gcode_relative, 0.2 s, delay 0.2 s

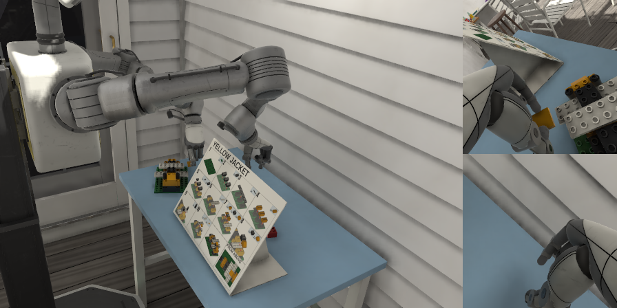R 629 -136 904, 0 0 -100, 98 18 0, 26, tips 14 21 134, 16 80 135, 7 47 80, -11 44 71. L 504 102 836, 1 0 -100, 30 95 1, 13, tips 16 -31 122, 18 -72 123, 7 -48 69, -11 -45 62. Base. Camera -99 -1097 1572, 49 74 -46, 85 -52 6

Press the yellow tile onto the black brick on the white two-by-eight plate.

T1 G91 G1 X0.0 Y0.0 Z0.0 A0.0 B0.0 C0.0 S26.1
T2 G91 G1 X-23.7 Y6.1 Z0.0 A0.0 B0.0 C-1.8 S0.0
